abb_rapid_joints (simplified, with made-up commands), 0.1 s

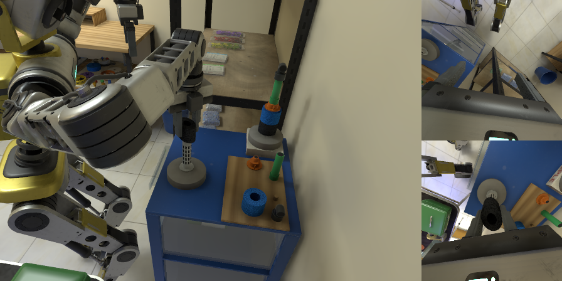R joints 133 55 -114 118 -64 90 -45, 358 -220 166, 0 0 -100, 97 23 0, 36. L joints 143 38 -98 117 -41 94 -102, 270 111 269, 0 0 -100, 0 100 0, 110. Torso joints 373. Base. Camera 208 -746 558, 30 73 -61, 94 -34 6
T_ROB_R: MoveAbsJ [132.8,55.2,-114.0,118.4,-63.7,89.9,-45.1], v10, fine, tool0;
T_ROB_R: g_MoveTo 36.4;
T_ROB_L: MoveAbsJ [143.4,37.7,-97.9,117.4,-41.2,93.8,-101.6], v10, fine, tool0;
T_ROB_L: g_MoveTo 110.0;
Set_torso [372.6];
Set_base [0.0,0.0,0.0];

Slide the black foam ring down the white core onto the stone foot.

T_ROB_R: MoveAbsJ [132.2,55.4,-114.2,118.9,-64.4,89.4,-44.9], v40, fine, tool0;
T_ROB_R: g_MoveTo 35.1;
